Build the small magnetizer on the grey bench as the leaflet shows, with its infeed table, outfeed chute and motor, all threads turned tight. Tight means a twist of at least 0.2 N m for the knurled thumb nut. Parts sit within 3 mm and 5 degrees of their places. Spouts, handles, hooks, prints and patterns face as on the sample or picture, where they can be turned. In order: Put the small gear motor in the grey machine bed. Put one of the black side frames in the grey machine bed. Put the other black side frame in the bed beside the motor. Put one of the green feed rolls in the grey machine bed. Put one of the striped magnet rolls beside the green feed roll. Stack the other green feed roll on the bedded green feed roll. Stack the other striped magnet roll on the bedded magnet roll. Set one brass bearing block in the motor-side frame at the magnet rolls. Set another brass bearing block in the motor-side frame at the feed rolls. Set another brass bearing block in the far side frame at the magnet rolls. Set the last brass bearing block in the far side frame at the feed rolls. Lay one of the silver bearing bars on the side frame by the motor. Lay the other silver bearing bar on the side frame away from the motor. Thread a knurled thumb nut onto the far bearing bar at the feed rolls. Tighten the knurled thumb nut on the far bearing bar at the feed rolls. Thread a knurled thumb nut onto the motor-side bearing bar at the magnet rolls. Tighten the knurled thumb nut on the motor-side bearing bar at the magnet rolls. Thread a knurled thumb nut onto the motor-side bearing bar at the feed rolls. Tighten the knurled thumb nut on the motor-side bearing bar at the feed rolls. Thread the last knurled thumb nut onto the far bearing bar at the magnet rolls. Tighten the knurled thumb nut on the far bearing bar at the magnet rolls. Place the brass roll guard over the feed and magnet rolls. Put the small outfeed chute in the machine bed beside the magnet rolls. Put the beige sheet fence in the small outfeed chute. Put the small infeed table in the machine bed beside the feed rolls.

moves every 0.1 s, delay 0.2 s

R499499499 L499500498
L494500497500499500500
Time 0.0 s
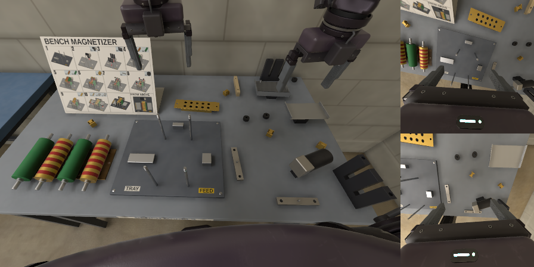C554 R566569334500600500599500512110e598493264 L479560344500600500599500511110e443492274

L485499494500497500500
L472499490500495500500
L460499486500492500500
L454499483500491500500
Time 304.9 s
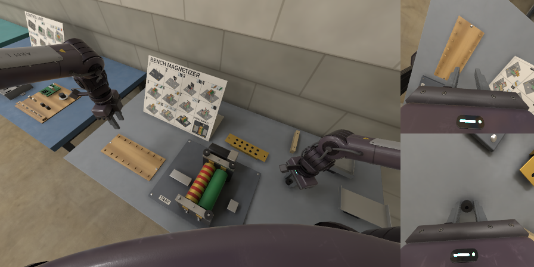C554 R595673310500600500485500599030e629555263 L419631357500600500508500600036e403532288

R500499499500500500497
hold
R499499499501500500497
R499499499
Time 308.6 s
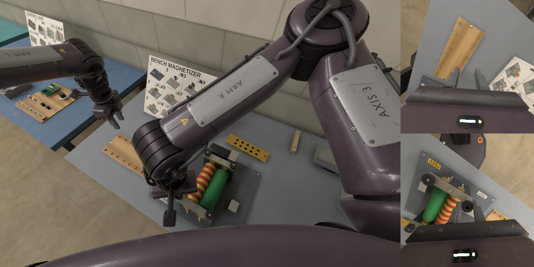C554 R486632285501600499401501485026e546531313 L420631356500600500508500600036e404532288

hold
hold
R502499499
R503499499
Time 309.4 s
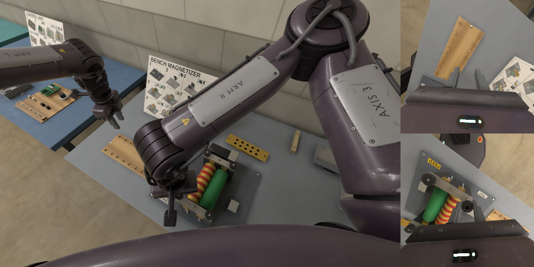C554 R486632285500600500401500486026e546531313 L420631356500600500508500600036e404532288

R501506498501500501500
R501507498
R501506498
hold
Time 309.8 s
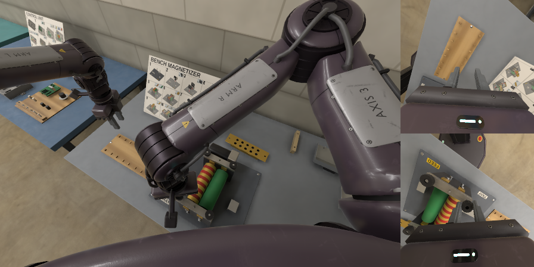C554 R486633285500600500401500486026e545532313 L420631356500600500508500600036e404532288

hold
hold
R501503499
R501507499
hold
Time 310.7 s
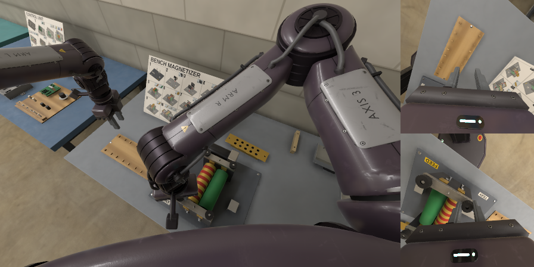C554 R486637285500600501401500486026e544534314 L420631356500600500508500600036e404532288

R501501498499555501500e505511503
R501501498499555501500e501500500
R501501498499555500500
R501501498499555500500e501499500
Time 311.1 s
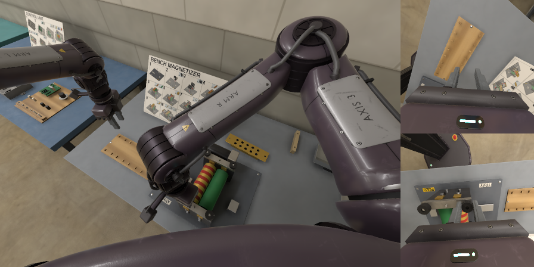C554 R486636285500600501412499548026e546538315 L420631356500600500508500600036e404532288

R501501498499555501500e502500500
R501501498499555501500
R501501498499555501500e503502501
R500501498499555501500e501499500
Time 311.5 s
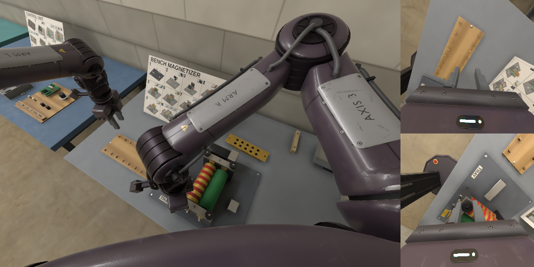C554 R486636285500600501487499599025e545537315 L420631356500600500508500600036e404532288

R500501498500551501500
R500501498500532501500
hold
R500501498500502501500
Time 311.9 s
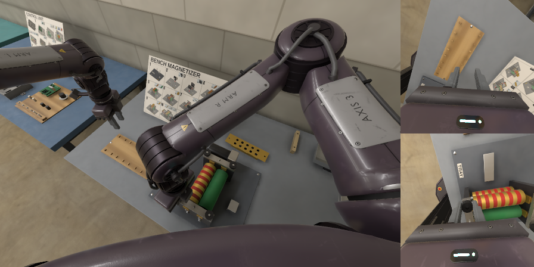C554 R485637285500600501562499578025e545539315 L420631356500600500508500600036e404532288

hold
R500501498500500501511
hold
hold
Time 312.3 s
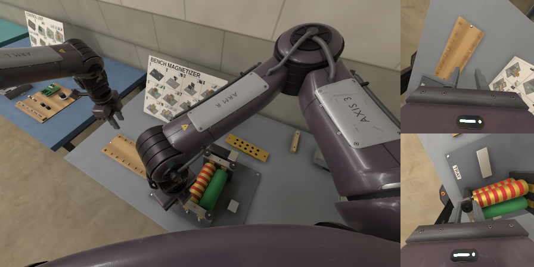C554 R485637285500600501570499572025e546540315 L420631356500600500508500600036e404532288

hold
R501499499500497500500
R502499499500479500500e501491499
R502499499500459500500
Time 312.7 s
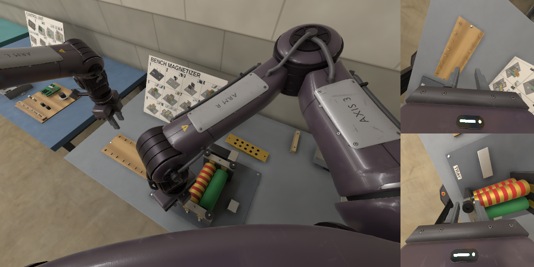C554 R485637285500600501570500572036e546540315 L420631356500600500508500600036e404532288

R502499498500451500500
R501499499500450500500
R501500499500450500500e496487496
R501500499500450500500
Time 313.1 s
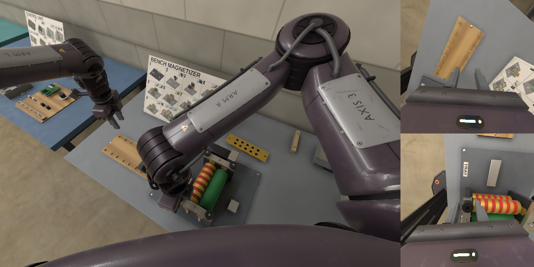C554 R486637285500600500525500597036e545536314 L420631356500600500508500600036e404532288

R501499499501449500500
R502499499501449500500e496485495
R501499499500450500500
R501500499500450500500
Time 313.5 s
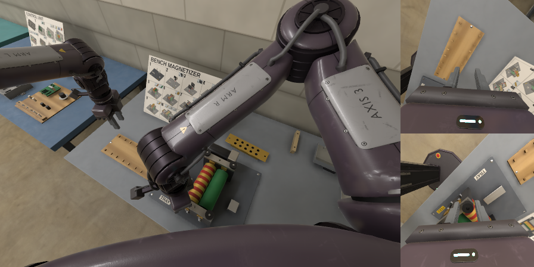C554 R486637285500600500451500587036e543531313 L420631356500600500508500600036e404532288

R501500499500449500500e496486494
R502499500500449500500
R501499499500450500500
R501500499500450500500e494486492
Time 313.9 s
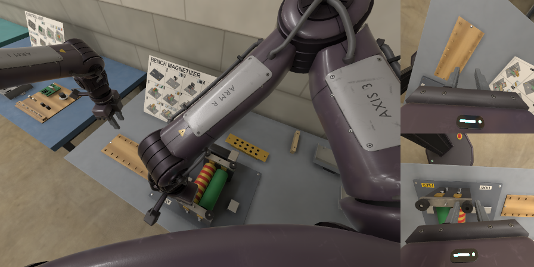C554 R486637285500600500407500538036e541524310 L420631356500600500508500600036e404532288

R501500499500449500500
R501499499501449501500
R501499499500450501500e494486490
R502499500500450500500
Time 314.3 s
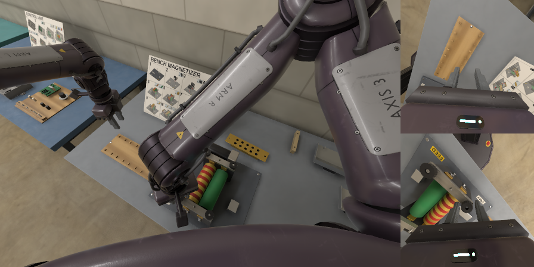C554 R486637285500600500412500453036e538518306 L420631356500600500508500600036e404532288

R501499500500449500500
R501500499500449500500
R501500499501449500500
R501499499501450500500e497496496
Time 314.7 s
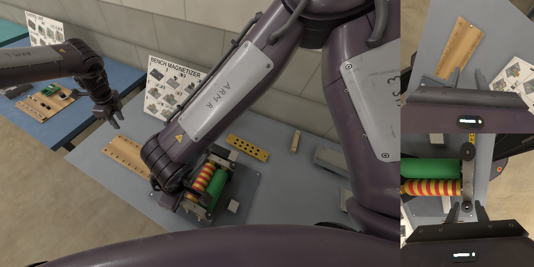C554 R486637285500600500469500405036e535512302 L420631357500600500508500600036e404532288

R501499499500450500500
R501500499500453500500e502502503
R502500499500471500500
R501499498500490500500
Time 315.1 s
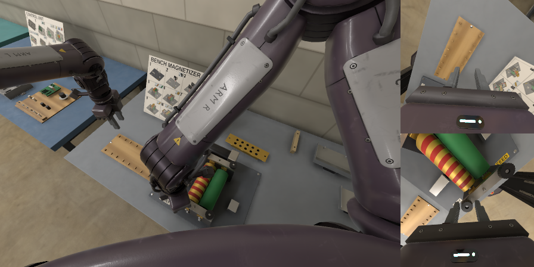C554 R486637285500600500544501410036e532509298 L420631357500600500508500600036e404532288

R501499499
R501499499500500500464
hold
hold
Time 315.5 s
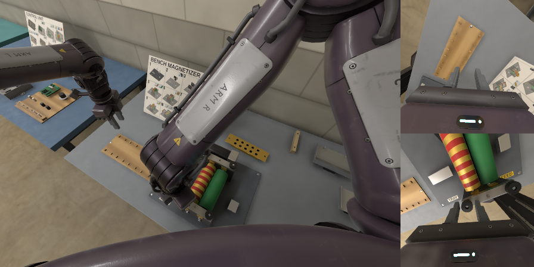C554 R486637285500600500566501425036e533510299 L420631357500600500508500600036e404532288

R501500499
hold
hold
R501500499500504500500
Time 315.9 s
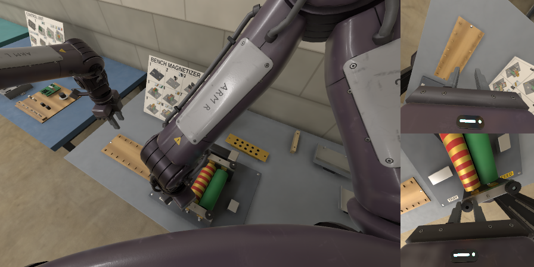C554 R486637285500600500566500425026e533510299 L420631357500600500508500600036e404532288

R501500499500524500500
R501500499500544501500
R501500499500553501500
R501500499500554500500
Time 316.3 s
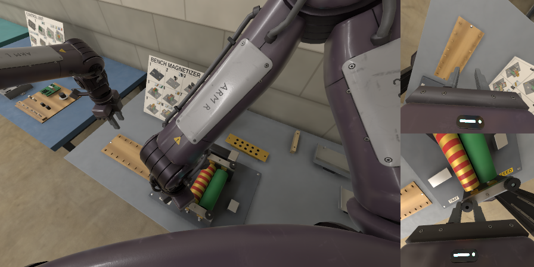C554 R486637285500600500554500416025e534511300 L420631357500600500508500600036e404532288

R501500498500554500500e507515511
R501500498500555501500
R501500498500555501500
R501500498500554501500e508515509
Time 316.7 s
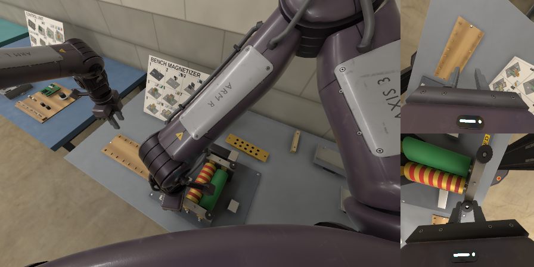C554 R486637285500600500476500403025e538518306 L420631356500600500508500600036e404532288

R501500498500554501500
R501500498500555501500
R501500498499555501500e507515507
R501500498499555501500
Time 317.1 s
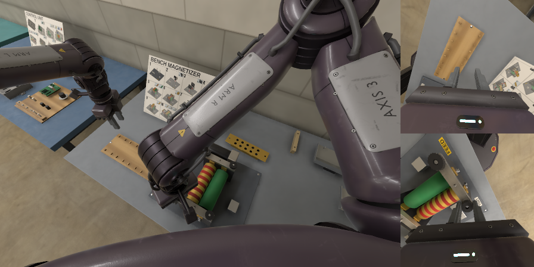C554 R486637285500600501412500453025e541524309 L420631356500600500508500600036e404532288

R500500498500554501500
R500500498500554501500
R500500498500555501500e506515505
R500500498500555501500
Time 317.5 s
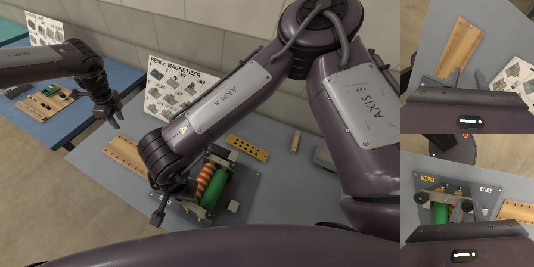C554 R486637285500600500406500533025e543531312 L420631356500600500508500600036e404532288

R500500498500554501500
R500500498500554501500e506513504
R500500498500555501500e501500500
R500500498500555501500e501499500
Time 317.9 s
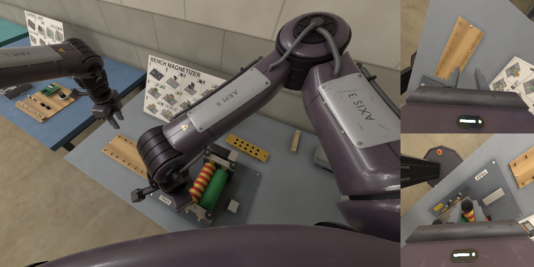C554 R486637285500600500461500592025e545537314 L420631356500600500508500600036e404532288

R500500498500554501500
R500500498500551501500
R500500499500532501500
hold
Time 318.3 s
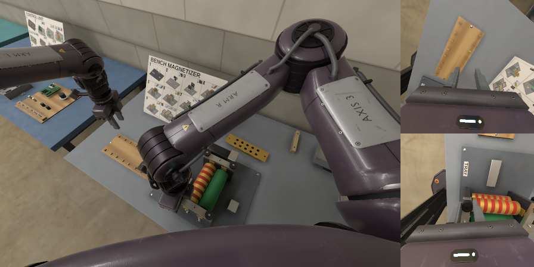C554 R486637285500600500542500591025e546540315 L420631356500600500508500600036e404532288

hold
hold
R500500499500500500511
hold
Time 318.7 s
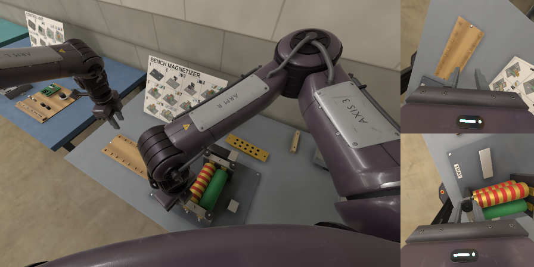C554 R486637285500600500566500575025e547542316 L420631356500600500508500600036e404532288

hold
hold
hold
hold
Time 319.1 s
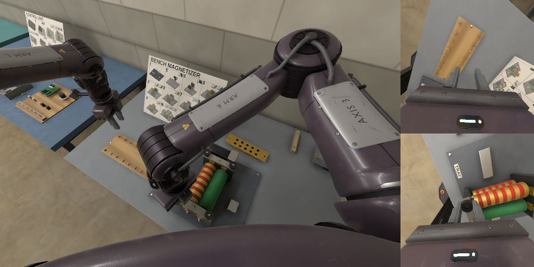C554 R486637285500600500566500575028e546542316 L420631356500600500508500600036e404532288

R502499499501496501500
R502499499501477501500e499492498
R501500499500457500500
R501500499500448500500
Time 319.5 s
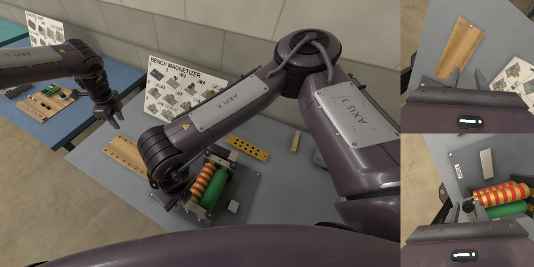C554 R486637285499600500564500577036e547542316 L420631356500600500508500600036e404532288

R501499499500446500500e496485496
R501499499500445500500
R501500499501445500500
R501500499501446500500e495485495
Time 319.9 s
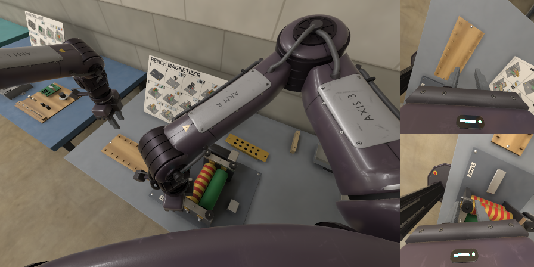C554 R486637285499600500507500600036e545536314 L420631356500600500508500600036e404532288

R501499499500446500500
R501499499500446500500
R501499499500446500500e495485494
R501499499501445500500
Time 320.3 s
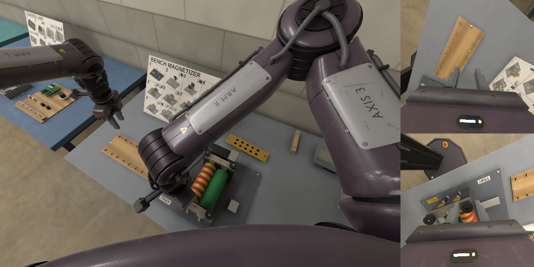C554 R486637285500600500424500565036e543529312 L420631356500600500508500600036e404532288

R502500499501445500500
R502500499500446500500e495485492
R501499499500446500500
R501499499500446500500
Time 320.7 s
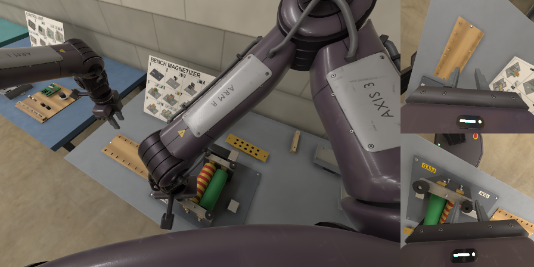C554 R486637285500600501400500497036e540523309 L420631356500600500508500600036e404532288

R501499499500446500500e493486490
R501499499500446501500
R501499499500446500500
R501500499501445500500e490486488
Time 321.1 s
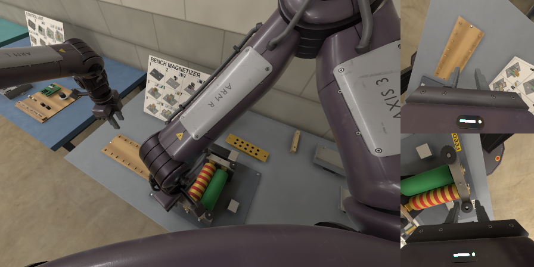C554 R486637285500600500442500418036e537516305 L420631356500600500508500600036e404532288

R501500500501445500500
R501499499500446500500e497495495
R501499499500450500500
R501500499500468500500
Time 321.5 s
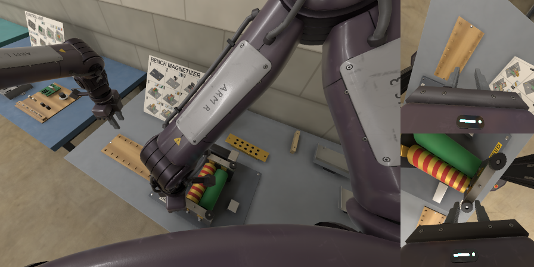C554 R486637285500600501522501402036e533510299 L420631357500600500508500600036e404532288

hold
hold
R501499499500500500464
hold
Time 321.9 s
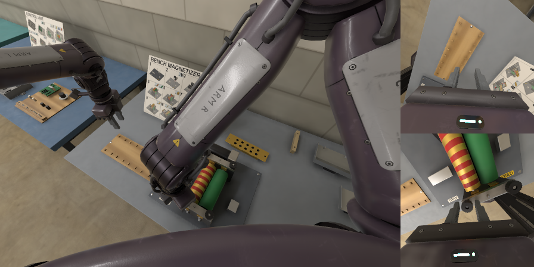C554 R486637285500600501565501424036e532509298 L420631357500600500508500600036e404532288

hold
hold
hold
hold
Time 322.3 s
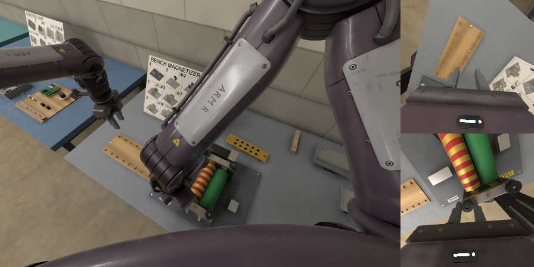C554 R486637285500600500565500424026e532509298 L420631357500600500508500600036e404532288

R501499499500504500500
R501499499500523501500
R501499499500544501500
R502499499500553500500
R502499499500554501500
